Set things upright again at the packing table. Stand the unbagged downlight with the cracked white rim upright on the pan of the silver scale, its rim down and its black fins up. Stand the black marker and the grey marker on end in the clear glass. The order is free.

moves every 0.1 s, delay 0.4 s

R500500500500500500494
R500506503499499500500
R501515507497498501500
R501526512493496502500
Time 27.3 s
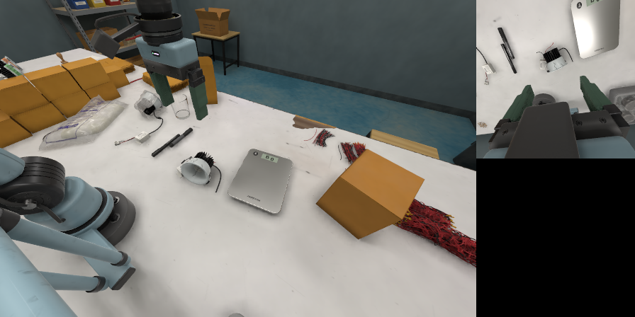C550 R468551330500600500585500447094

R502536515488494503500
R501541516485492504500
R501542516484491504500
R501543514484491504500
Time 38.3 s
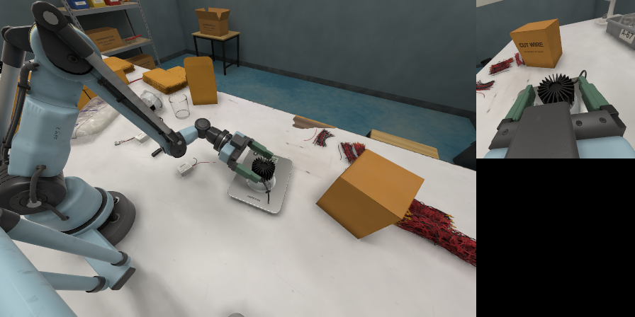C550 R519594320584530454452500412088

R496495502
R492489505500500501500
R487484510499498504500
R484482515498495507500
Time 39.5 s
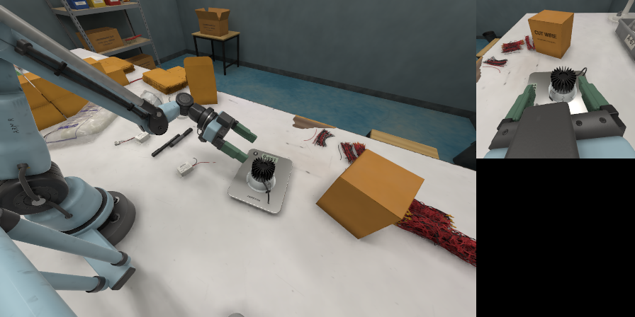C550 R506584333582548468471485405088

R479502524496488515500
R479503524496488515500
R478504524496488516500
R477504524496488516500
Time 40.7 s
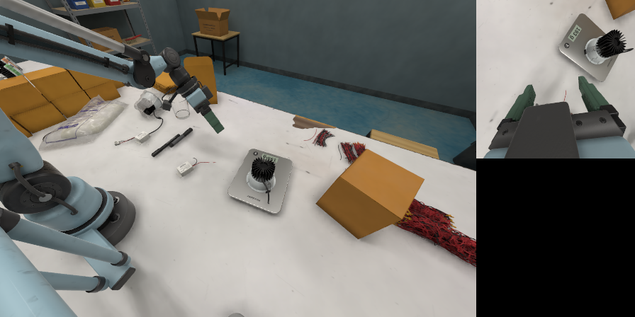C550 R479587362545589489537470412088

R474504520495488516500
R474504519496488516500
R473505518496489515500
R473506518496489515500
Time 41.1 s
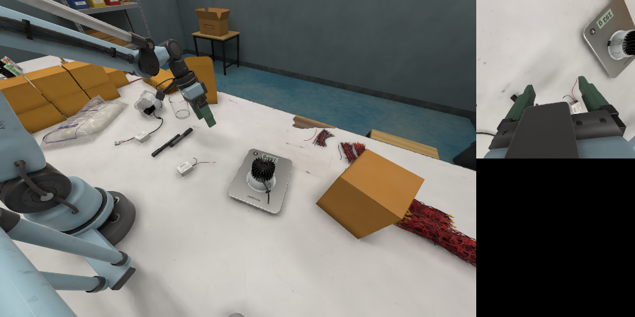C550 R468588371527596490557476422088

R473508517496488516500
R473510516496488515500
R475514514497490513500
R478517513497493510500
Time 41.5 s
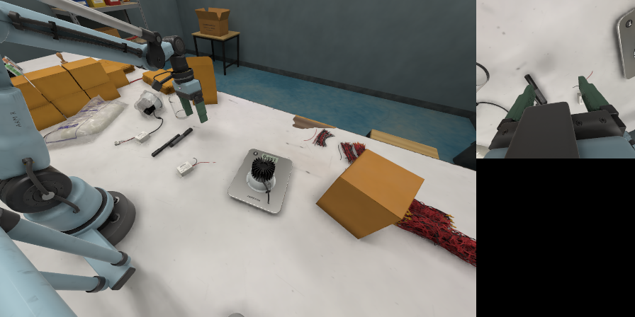C550 R457590379507599487573486434088

R485517508498496506500
R491515504499498503500
R497509500
R499504500
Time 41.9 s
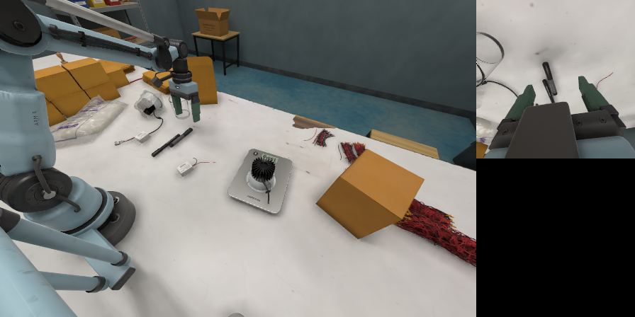C550 R448595384492598482583497445088

hold
hold
hold
R500509499500500500460
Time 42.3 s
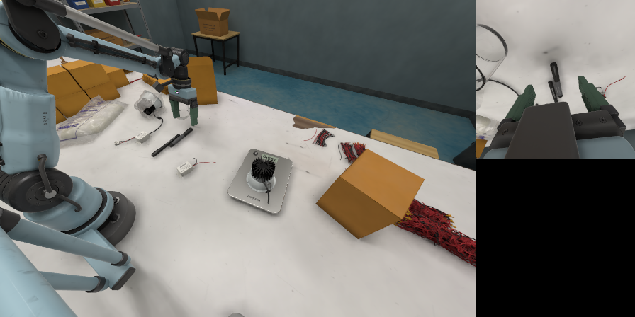C550 R445600386489597481585499447088

R499519497500500500460
R499525497500500500460
R499526497
R499522497501500501460
R499516498501500501469
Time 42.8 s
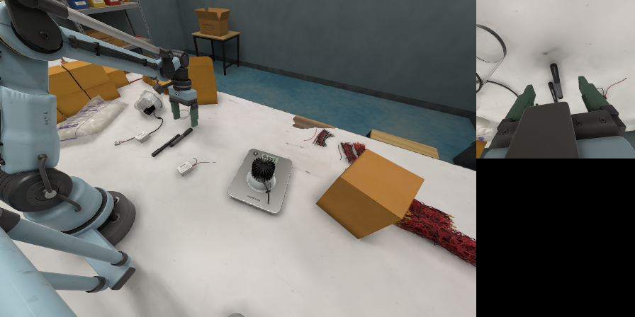C550 R445603385489597481585499447088

R499511499
R500507499
R500504500
R500501500
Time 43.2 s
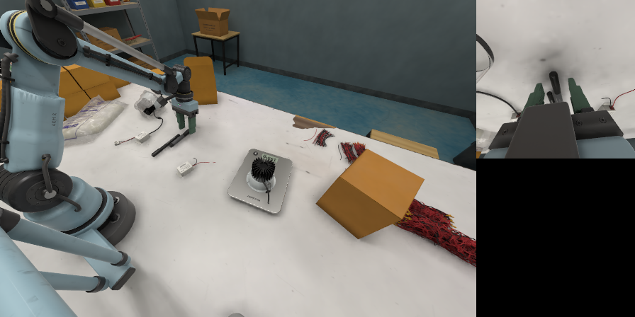C550 R444612384488598482585501447048

hold
hold
hold
hold
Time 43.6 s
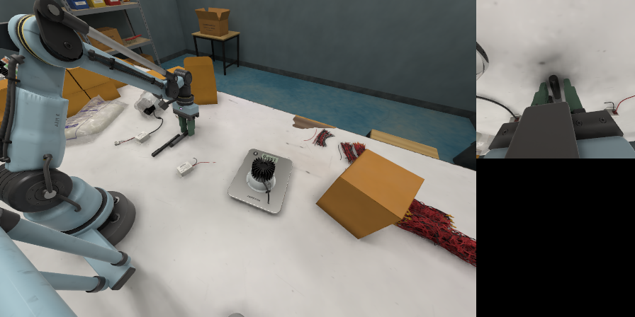C550 R444614384488598482585501447033

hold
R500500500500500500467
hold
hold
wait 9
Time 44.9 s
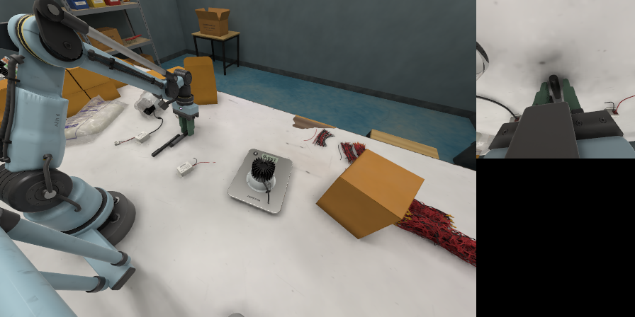C550 R444614384488598482585501447022

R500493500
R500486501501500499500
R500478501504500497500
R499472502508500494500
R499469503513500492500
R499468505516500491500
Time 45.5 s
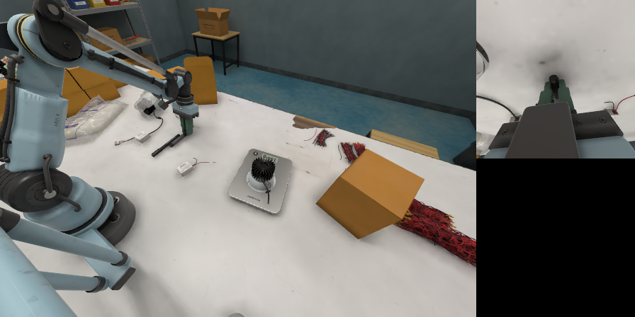C550 R444613384488598482585501447015

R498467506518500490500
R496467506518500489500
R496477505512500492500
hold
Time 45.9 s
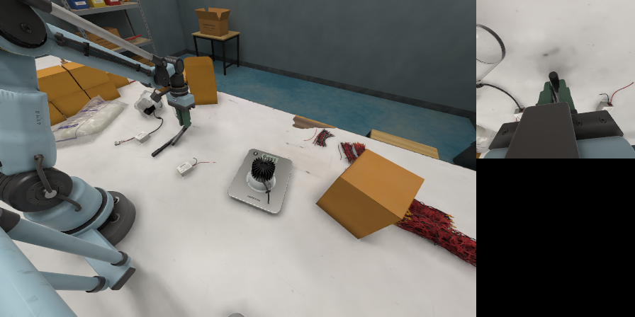C550 R444603385495600492585500447016

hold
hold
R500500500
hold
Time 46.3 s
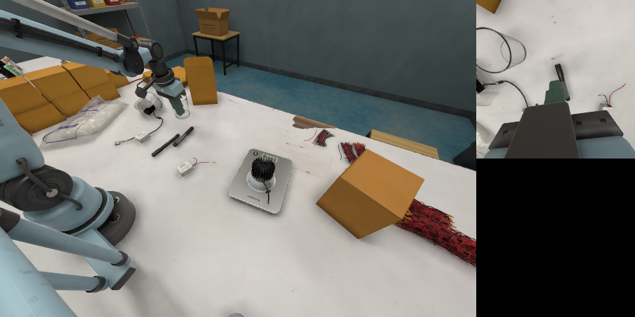C550 R443590387509599514585500447000

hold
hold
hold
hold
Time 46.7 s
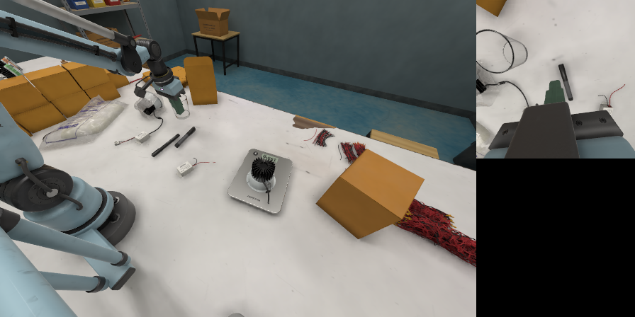C550 R442590387509598515585500447000

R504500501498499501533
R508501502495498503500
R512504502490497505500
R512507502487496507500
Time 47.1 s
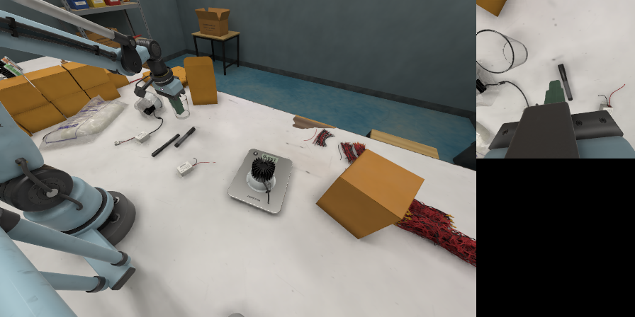C550 R442590387509598515585500447000

R509511500485495508500
R506515498485495508500
R502515497487496507500
R500513497489497506500
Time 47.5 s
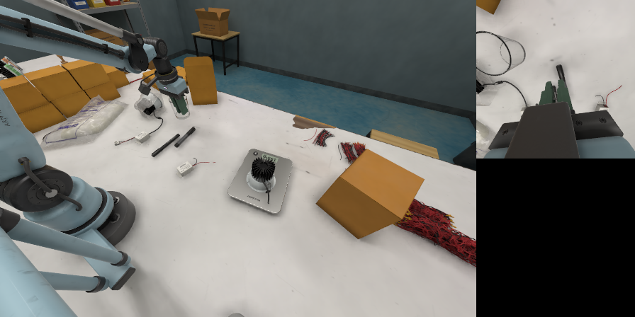C550 R446591388504600506586499450026

R500511497492498504500
R500509498495498502500
R500505499
hold
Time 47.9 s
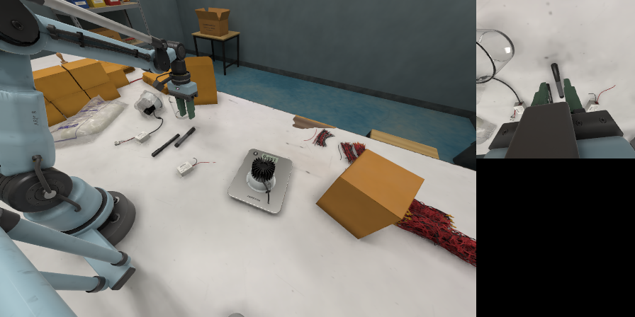C550 R448596388494599488589500455033

R500500500
hold
hold
R499510499
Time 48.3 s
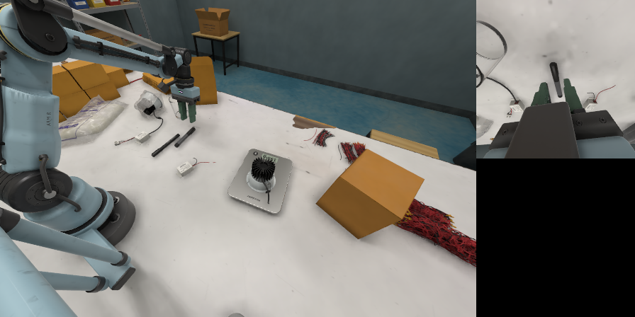C550 R448600387491597480590500457033

R499519498
R499526498
R499526497
R499523497
R499517498
R499512499
